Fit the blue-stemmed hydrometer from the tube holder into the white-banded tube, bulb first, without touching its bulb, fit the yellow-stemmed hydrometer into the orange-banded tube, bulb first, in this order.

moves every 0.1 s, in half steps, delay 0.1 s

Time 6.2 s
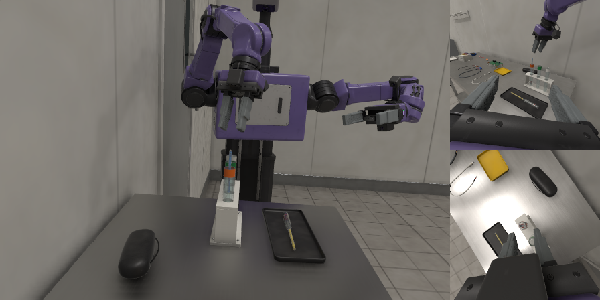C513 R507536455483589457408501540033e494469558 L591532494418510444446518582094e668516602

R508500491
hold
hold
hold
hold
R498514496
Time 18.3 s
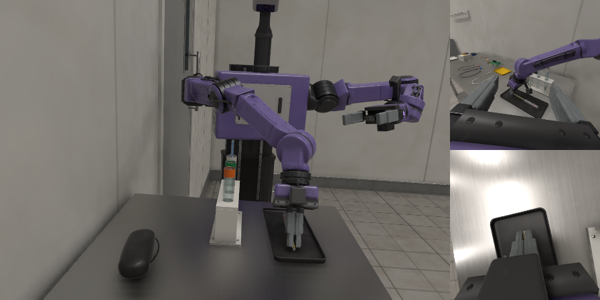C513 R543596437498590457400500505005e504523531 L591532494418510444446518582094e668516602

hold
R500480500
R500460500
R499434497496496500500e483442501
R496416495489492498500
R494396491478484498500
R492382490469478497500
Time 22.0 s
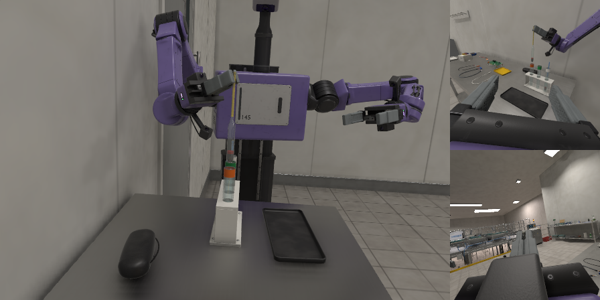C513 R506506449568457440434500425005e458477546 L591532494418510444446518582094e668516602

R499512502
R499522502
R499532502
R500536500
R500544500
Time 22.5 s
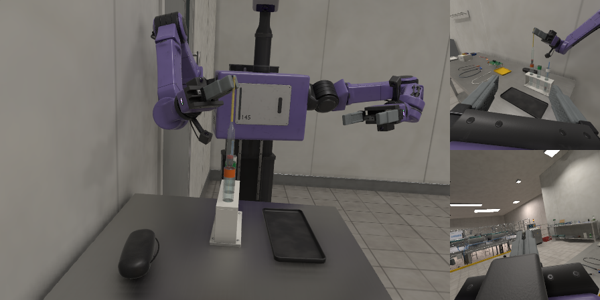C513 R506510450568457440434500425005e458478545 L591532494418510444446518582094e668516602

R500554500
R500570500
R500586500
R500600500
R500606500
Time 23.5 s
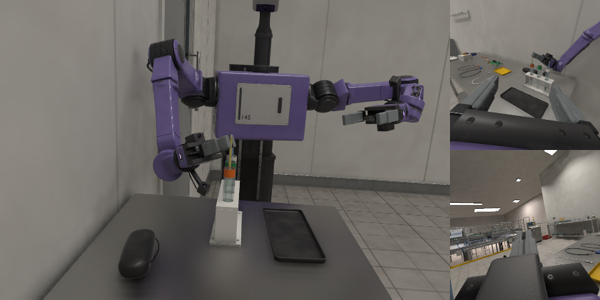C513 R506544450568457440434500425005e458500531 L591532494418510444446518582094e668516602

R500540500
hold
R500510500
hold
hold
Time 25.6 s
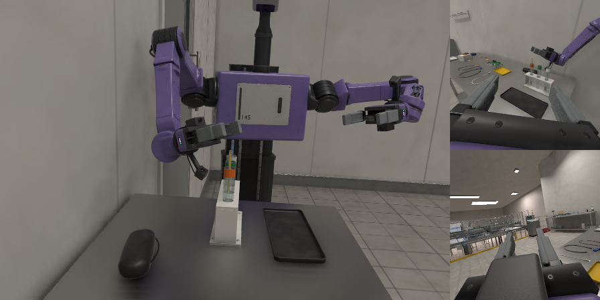C513 R506529449571467437434500425042e460483541 L591532494418510444446518582094e668516602

R501400498511500512500
R500422500509500508500
R500452500
hold
hold
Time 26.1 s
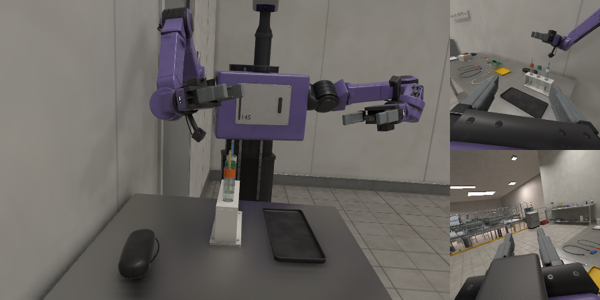C513 R507512449573476436434500425045e463472550 L591532494418510444446518582094e668516602

hold
hold
hold
hold
hold
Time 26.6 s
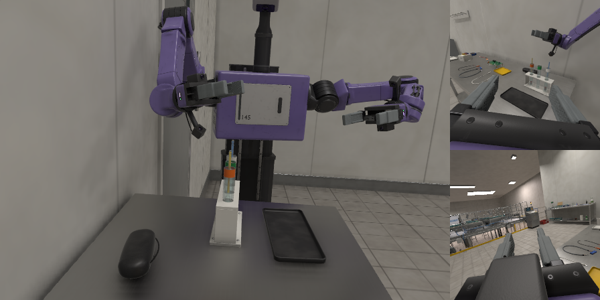C513 R506512449573476436434500425045e463472550 L591532494418510444446518582094e668516602

hold
hold
hold
hold
hold
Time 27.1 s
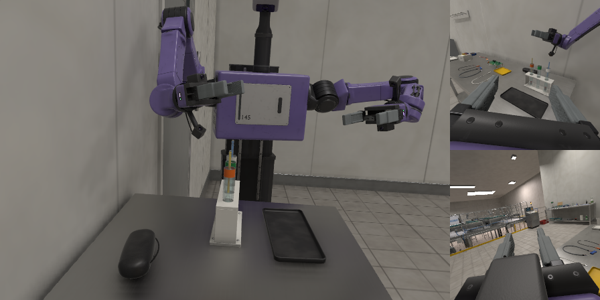C513 R506512449573476436434500425045e463472550 L591532494418510444446518582094e668516602

done
